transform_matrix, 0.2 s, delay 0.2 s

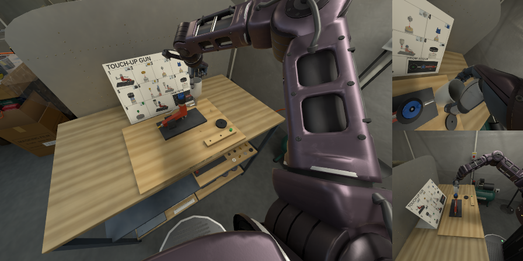R 614 -181 1084, -1 0 -100, 78 -62 -1, 54, tips 12 5 104, 20 72 105, 5 72 105, -8 33 55, -18 33 49. Base. Camera 124 -24 1380, 61 -20 -77, -31 -95 0
matrix: 0.623 0.782 -0.012 0.614 0.782 -0.623 -0.001 -0.181 -0.008 -0.009 -1.000 1.084; gripper: 0.054; thumb: 0.012 0.005 0.104; index: 0.020 0.072 0.105; middle: 0.005 0.072 0.105; ring: -0.008 0.033 0.055; little: -0.018 0.033 0.049
base: 0.000 0.000 0.000

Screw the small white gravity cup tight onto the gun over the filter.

matrix: -0.229 0.973 -0.004 0.615 0.973 0.229 -0.006 -0.182 -0.005 -0.006 -1.000 1.084
